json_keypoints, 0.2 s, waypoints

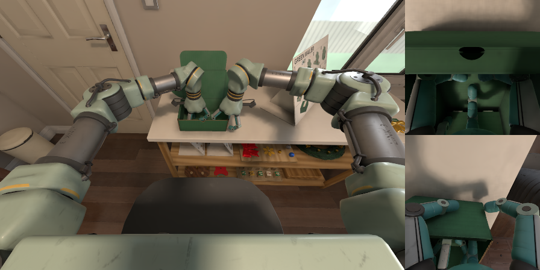R 529 -107 28, -1 10 -100, -92 39 5, 55, tips 0 -35 135, 27 16 133, -35 21 141. L 577 29 0, 1 -4 -100, 87 50 -1, 22, tips 0 20 130, 16 -9 129, -17 -9 131. Base. Head 0 52. Camera 101 -1 491, 62 0 -79, 0 -100 0
{"right": {"points": [530.5, -118.6, 147.8, 563.2, -121.5, 26.5, 494.5, -92.3, 30.3], "thumb": [0.0, -34.8, 135.3], "index": [26.8, 15.8, 133.1], "middle": [-34.6, 20.6, 140.9]}, "left": {"points": [576.2, 33.4, 119.5, 595.6, 39.4, -0.6, 559.3, 18.7, -0.2], "thumb": [0.0, 19.6, 129.8], "index": [15.6, -8.8, 129.5], "middle": [-16.7, -9.4, 130.6]}, "base": [0.0, 0.0, 0.000], "head": [-0.001, 0.901]}

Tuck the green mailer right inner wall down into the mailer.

{"right": {"points": [526.1, -117.3, 140.6, 563.8, -123.4, 21.6, 499.5, -96.0, 20.4], "thumb": [0.0, -31.8, 132.3], "index": [22.8, 12.8, 132.1], "middle": [-34.0, 20.3, 141.0]}, "left": {"points": [576.1, 33.5, 113.7, 597.1, 41.1, -6.5, 555.8, 17.6, -5.8], "thumb": [0.0, 22.1, 132.3], "index": [18.7, -11.1, 132.2], "middle": [-19.3, -10.5, 132.4]}, "base": [0.1, 0.0, 0.000], "head": [0.000, 0.900]}
